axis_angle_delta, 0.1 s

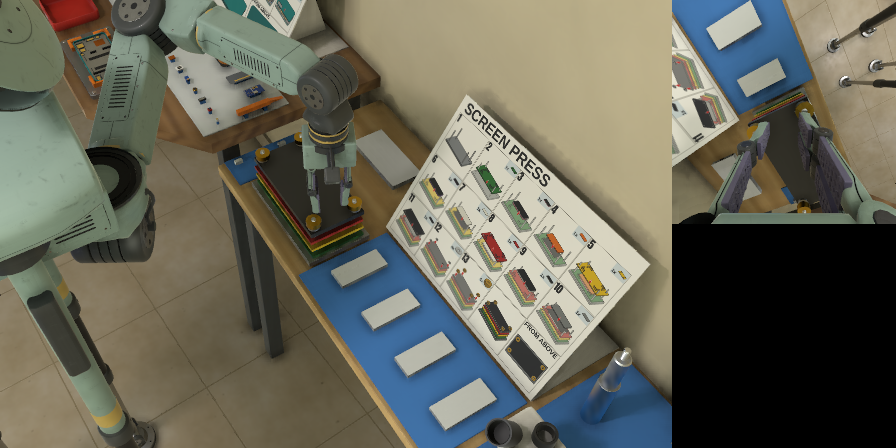R 579 -51 139, 0 0 -100, -90 45 0, 36. Camera 154 -799 1099, 32 55 -77, 86 -51 -1

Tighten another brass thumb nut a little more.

position: -2.3 0.0 -0.1; rotation: 0.00 0.00 1.00 27.0
